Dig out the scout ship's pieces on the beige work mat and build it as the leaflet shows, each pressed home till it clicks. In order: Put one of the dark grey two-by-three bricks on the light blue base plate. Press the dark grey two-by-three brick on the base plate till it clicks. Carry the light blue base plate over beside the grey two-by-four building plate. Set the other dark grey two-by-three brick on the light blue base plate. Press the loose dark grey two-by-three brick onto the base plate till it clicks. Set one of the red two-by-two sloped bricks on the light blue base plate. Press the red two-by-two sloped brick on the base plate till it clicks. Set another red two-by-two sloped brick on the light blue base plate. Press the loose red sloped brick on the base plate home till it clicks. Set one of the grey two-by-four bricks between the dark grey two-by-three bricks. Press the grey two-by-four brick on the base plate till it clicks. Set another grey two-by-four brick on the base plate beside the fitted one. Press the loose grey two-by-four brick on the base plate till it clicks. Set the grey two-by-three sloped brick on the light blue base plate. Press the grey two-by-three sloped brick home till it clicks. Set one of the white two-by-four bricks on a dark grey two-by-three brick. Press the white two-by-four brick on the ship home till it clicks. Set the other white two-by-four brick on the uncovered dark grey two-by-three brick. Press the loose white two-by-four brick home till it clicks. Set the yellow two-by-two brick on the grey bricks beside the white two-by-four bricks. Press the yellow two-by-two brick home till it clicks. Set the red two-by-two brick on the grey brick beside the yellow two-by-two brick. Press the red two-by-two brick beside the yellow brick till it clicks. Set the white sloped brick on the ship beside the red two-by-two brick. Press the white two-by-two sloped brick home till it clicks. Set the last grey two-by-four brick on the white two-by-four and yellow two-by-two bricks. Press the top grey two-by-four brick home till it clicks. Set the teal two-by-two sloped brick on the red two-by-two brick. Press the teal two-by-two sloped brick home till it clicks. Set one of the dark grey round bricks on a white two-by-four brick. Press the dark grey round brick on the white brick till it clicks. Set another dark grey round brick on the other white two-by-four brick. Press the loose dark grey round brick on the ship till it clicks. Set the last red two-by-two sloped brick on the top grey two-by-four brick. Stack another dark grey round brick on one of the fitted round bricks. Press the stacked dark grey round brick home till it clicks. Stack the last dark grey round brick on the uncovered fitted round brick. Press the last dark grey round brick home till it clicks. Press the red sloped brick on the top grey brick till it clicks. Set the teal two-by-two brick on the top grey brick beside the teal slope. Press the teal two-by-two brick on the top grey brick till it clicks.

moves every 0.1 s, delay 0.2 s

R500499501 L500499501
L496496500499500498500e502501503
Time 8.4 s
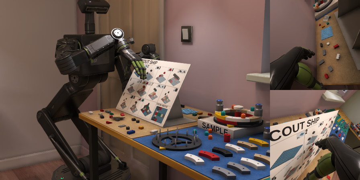C510 R501556679500600500580500439096t515488623i521606624m504606625r487607622l472604602e419538660 L539578735499600500421499561096t515512623i521394624m504394625r487393622l472396602e493589784

L489491499497500495500e505502507
L480484497496500492500e508503510
L472479495494501489500e511502510
L469477494493501487500e511500508
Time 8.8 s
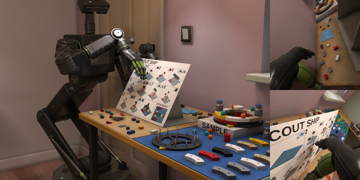C510 R501556679500600500580500439096t515488623i521606624m504606625r487607622l472604602e419538660 L534574733506600497421507561096t515512623i521394624m504394625r487393622l472396602e495590786

L468477494493501487500e505499501
L472479495494502489500e498498496
L479484496495502492500
L487490498497501495500
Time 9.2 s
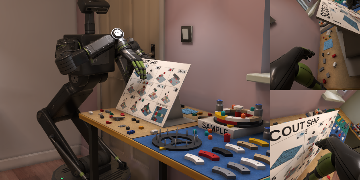C510 R501556679500600500580500439096t515488623i521606624m504606625r487607622l472604602e419538660 L522564730525596487426528561096t515512623i521394624m504394625r487393622l472396602e497590788

R500499502
hold
hold
L500499501
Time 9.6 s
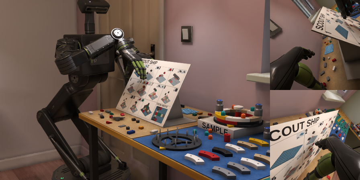C510 R501556679500600500580500439096t515488623i521606624m504606625r487607622l472604602e419538660 L519562729530594485428533561096t515512623i521394624m504394625r487393622l472396602e497590787

hold
hold
L500498502
Le497500498
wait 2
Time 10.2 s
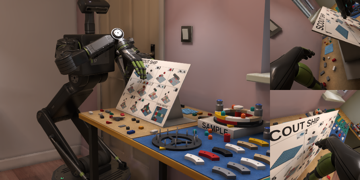C510 R501556679500600500580500439096t515488623i521606624m504606625r487607622l472604602e419538660 L519562729530594485428533561096t515512623i521394624m504394625r487393622l472396602e497590787

hold
Li499500500m500508500r500503501
Li497500500m500530494r500525500l501510505
Li495500500m501553474r501555484l504540505
Li495500500m502552453r502560458l507562484
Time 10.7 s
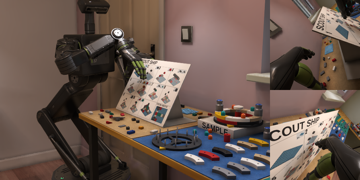C510 R501556679500600500580500439096t515488623i521606624m504606625r487607622l472604602e419538660 L519562729530594485428532561096t515512623i520394624m504405625r487400623l472397603e496590786

Lm502531456r502540446l506553457
Lm501510474l503526455
Ll500503472
Lm500501498l500500493
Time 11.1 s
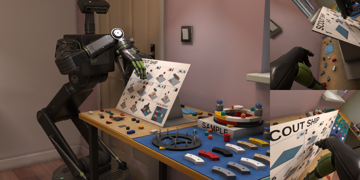C510 R501556679500600500580500439096t515488623i521606624m504606625r487607622l472604602e419538660 L519562729530594485428532561072t515512623i515395624m506456576r490460571l479462570e496590786

Lr500500498l501500498
Ll501500498
hold
hold
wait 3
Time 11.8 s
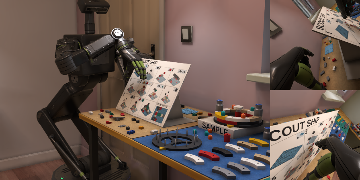C510 R501556679500600500580500439096t515488623i521606624m504606625r487607622l472604602e419538660 L519562729530594485428532561072t515512623i515395624m506457574r490460566l479461560e496590786

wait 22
B497495500
B491485500
B486477501
B486478501
B492487500
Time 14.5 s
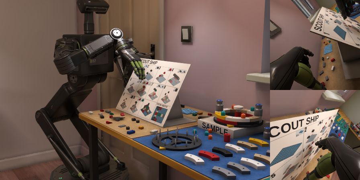C510 R496556677500600499580500440096t515488623i521606624m504606625r487607622l472604602e413538658 L514562727529594485427532561072t515512623i515395624m506457574r490460566l479461560e490590784

hold
hold
L505501503
hold
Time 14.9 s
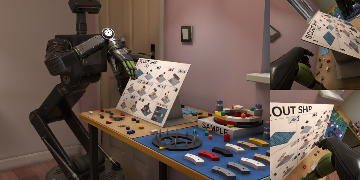C510 R492556675500600500580500440096t515488623i521606624m504606625r487607622l472604602e411538657 L510562726530594485427532561072t515512623i515395624m506457574r490460566l479461560e486590783

hold
hold
hold
hold
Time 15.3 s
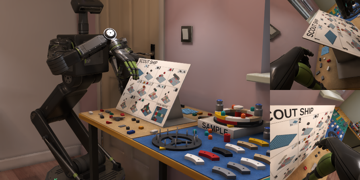C510 R491556675500600500580499439096t515488623i521606624m504606625r487607622l472604602e410538657 L509561725530594485428533561072t515512623i515395624m506457574r490460566l479461560e486590783

hold
hold
hold
hold
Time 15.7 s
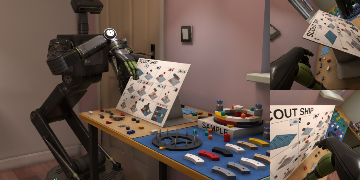C510 R492556675500600500580500440096t515488623i521606624m504606625r487607622l472604602e410538657 L510562726530594485427532561072t515512623i515395624m506457574r490460566l479461560e486590783

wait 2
R500498501 L500498501
R500494501e500495500 L500494501e500495500
R500488501e500489500 L500488501e500489500
R500482502e500483500 L500482502e500483500
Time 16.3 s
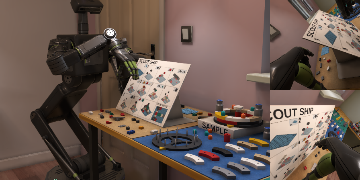C510 R492555675500600500580500440096t515488623i521606624m504606625r487607622l472604602e410538657 L509561725530594485427532561072t515512623i515395624m506457574r490460566l479461560e486589782

R500477502e500479500 L499477502e500479498
R500472502e501476500 L499472501e496476494
R499473501e501477500 L500473501e496477495
R499477501e500479500 L500477501e498479499
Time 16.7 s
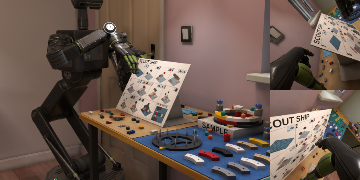C510 R492546675500600500580500440096t515488623i521606624m504606625r487607622l472604602e410529657 L509551725530594485428533561072t515512623i515395624m506457574r490460566l479461560e486580781

R500479501e500479500 L500479502e501480501
R500478502e500479500 L500479502e501480501
R500478502e500479500 L500479502e500480500
R500478502e500480500 L500479501e499480500
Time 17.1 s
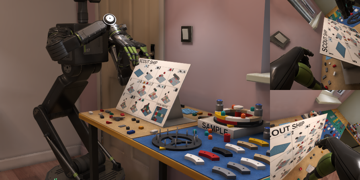C510 R492537675500600500580500439096t515488623i521606624m504606625r487607622l472604602e410522657 L509543725530594485427532561072t515512623i515395624m506457574r490460566l479461560e486573781

R500479501e500480500 L500479501e500479500
R500480501e499480500 L500479502e501480501
R499480501e499480500 L500479502e501480501
R499478502e500480500 L499479501e500480500
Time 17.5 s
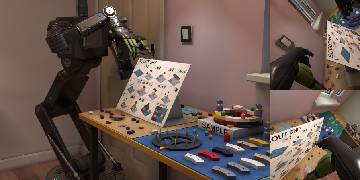C510 R492527675500600500580500440096t515488623i521606624m504606625r487607622l472604602e410510657 L510532725530594485427532561072t515512623i515395624m506457574r490460566l479461560e486562781

R500479502e500481500 L499480501e501480501
R500480502e500481500 L500481502e502480502
R500484502e499483500 L500484502e503482505
R500489502e498488500 L499489502e501488506
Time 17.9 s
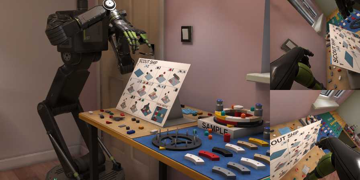C510 R492519675500600500580500440096t515488623i521606624m504606625r487607622l472604602e410502657 L510524725530594485427532561072t515512623i515395624m506457574r490460566l479461560e486553781

hold
hold
R499499501 L500499501
hold
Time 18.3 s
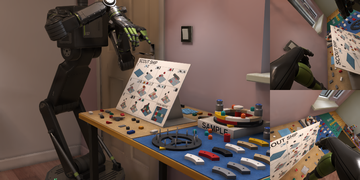C510 R492516675500600500580500440096t515488623i521606624m504606625r487607622l472604602e410499657 L509522726530594485427532561072t515512623i515395624m506457574r490460566l479461560e486550783

hold
hold
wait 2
B501497499
B502491495
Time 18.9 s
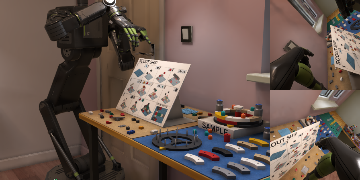C510 R492516675500600500580500440096t515488623i521606624m504606625r487607622l472604602e410499657 L509522725530594485427532561072t515512623i515395624m506457574r490460566l479461560e486550783

B505482490
B507473485
B509464481
B511457478
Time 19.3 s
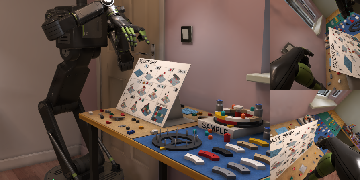C510 R487516668500600499578499437096t515488623i521606624m504606625r487607622l472604602e404499650 L506522717529594484429533562072t515512623i515395624m506457574r490460566l479461560e483550774

B513451474
B513447472
B514443470
B514441469
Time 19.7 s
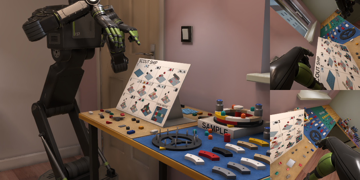C510 R468516642500600500573500432096t515488623i521606624m504606625r487607622l472604602e385499632 L491522690528594482434532568072t515512623i515395624m506457574r490460566l479461560e474550750

B514441468
B514442469
B514444470
B513448472
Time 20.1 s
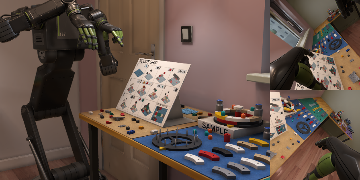C510 R443516614500600500566500425096t515488623i521606624m504606625r487607622l472604602e359498612 L471522660526594479441532574072t515512623i515395624m506457574r490460566l479461560e459550721

B511453475
B510459478
B509466482
B507475487
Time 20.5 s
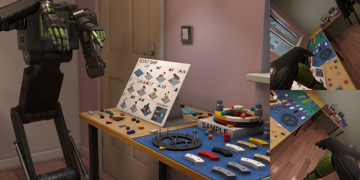C510 R421516593500600500560500420096t515488623i521606624m504606625r487607622l472604602e338498598 L452522636524594478447532578072t515512623i515395624m506457574r490460566l479461560e446550698

B504484492
B502493496
hold
hold
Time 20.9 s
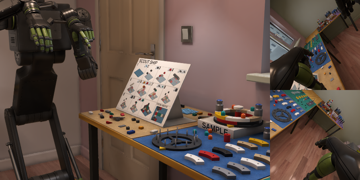C510 R412516585500600500558500418096t515488623i521606624m504606625r487607622l472604602e330498592 L444522628524594477449532580072t515512623i515395624m506457574r490460566l479461560e440550690

hold
hold
hold
hold
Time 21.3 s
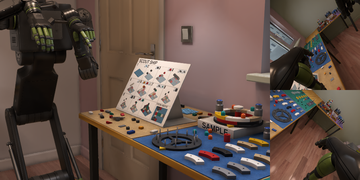C510 R413516586500600499558500418096t515488623i521606624m504606625r487607622l472604602e329498593 L445522629524594477449532580072t515512623i515395624m506457574r490460566l479461560e440550690

hold
hold
L501499502
R500499501
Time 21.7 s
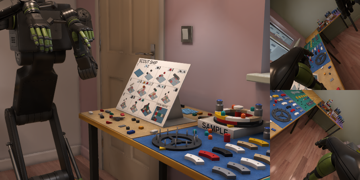C510 R413516585500600500558500418096t515488623i521606624m504606625r487607622l472604602e329499593 L445522628524594477449533580072t515512623i515395624m506457574r490460566l479461560e440550690

hold
hold
hold
hold
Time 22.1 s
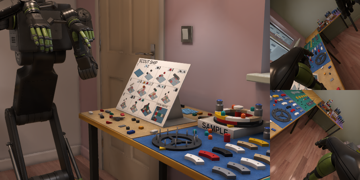C510 R413516585500600500558500418096t515488623i521606624m504606625r487607622l472604602e329499593 L445522628524594477449532580072t515512623i515395624m506457574r490460566l479461560e440550690

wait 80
L510504502499500500500t500492502i500514502e512503509
L522511503497499499500t500488502i500517502e525507520
L536517506496499499500t500488501i500515501e527512534
L546521508495500500500t500489500i500511500e533512545
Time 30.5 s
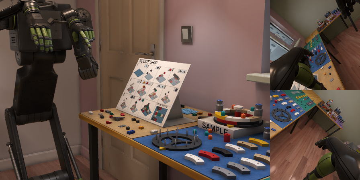C510 R412516585500600500558500418096t515488623i521606624m504606625r487607622l472604602e329499593 L448523628524594476449533579064t515509624i515402625m506457574r490460566l479461560e445551694

L549521510495501500500t500491500i500511500e544506554
L550520513495501500500t500489500i500511500e539502556
L550518516496503500500t500490500i500511500e528501556
L549516519496505500500t500491500i500512500e521498556
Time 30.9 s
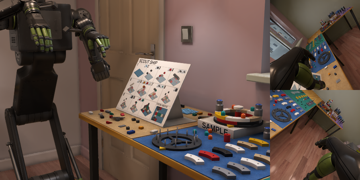C510 R413516585500600500558500418096t515488623i521606624m504606625r487607622l472604602e329498593 L467532631524592470449539577042t515495625i515419626m506457574r490460566l479461560e461554716

L549511523497506501500t500491500i500513500e521492555
L548507526498507502500t500491500i500512500e522486552
L547502528499508504500t500490500i500507500
L546498531501509505500t500488500i500505500
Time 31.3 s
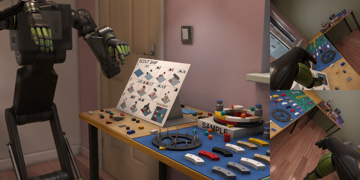C510 R413516585500600500558500418096t515488623i521606624m504606625r487607622l472604602e329499593 L489539640520591464454542579023t515483625i515433626m506457574r490460566l479461560e470551740

L544492533503509505500t500488500
L541487533505508506500t500496499i501506499m500500499r500499500l500500499
L539483533507507506500t500496499i500500499m500499500
L539481533509507507500i500499500
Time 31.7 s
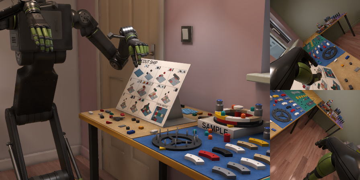C510 R413516586500600500558500418096t515488623i521606624m504606625r487607622l472604602e329499593 L509538654509593464462537585007t515470625i515439626m506457574r490460566l479461560e481538757

L540481532510505507500m500500501
L540484531512502506500
L541492530514498504500e518471496
L542501529515496502500
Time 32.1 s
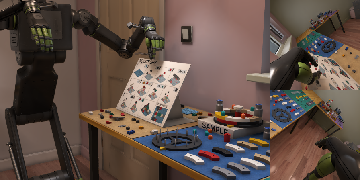C510 R413516586500600500558500418096t515488623i521606624m504606625r487607622l472604602e329499593 L527531669497597476466521592005t515468624i516439626m506456575r490460566l478461559e491522761

L539514527514494499500
L536525525512493496500
L530535523511493494500
L525540521509494492500
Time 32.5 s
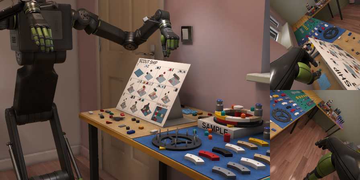C510 R413516586500600499558500418096t515488623i521606624m504606625r487607622l472604602e329499593 L542532681495600495461503592005t515468624i516439626m506456575r490460566l478461559e495515760

L521544519508495491500
L518546518506496490500
L515547518505497489500
L512548518505498489500
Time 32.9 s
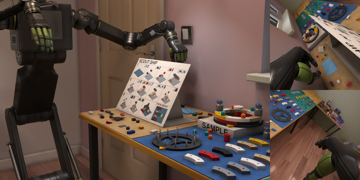C510 R413516586500600499558500418096t515488623i521606624m504606625r487607622l472604602e329499593 L556553692506599510452494587005t515468624i516439626m506456575r490460566l478461559e492518763

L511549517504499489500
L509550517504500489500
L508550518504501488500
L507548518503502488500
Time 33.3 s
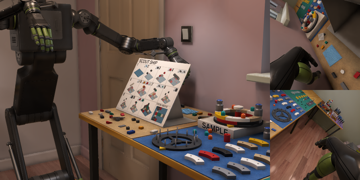C510 R413516586500600500558500418096t515488623i521606624m504606625r487607622l472604602e329499593 L562575701521596518449495586005t515468624i516439626m506456575r490460566l478461559e486526766

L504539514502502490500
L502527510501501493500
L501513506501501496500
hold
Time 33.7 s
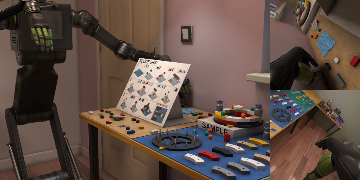C510 R413516586500600500558500418096t515488623i521606624m504606625r487607622l472604602e329499593 L566594708536591521450499587005t515468624i516439626m506456575r490460566l478461559e481532766

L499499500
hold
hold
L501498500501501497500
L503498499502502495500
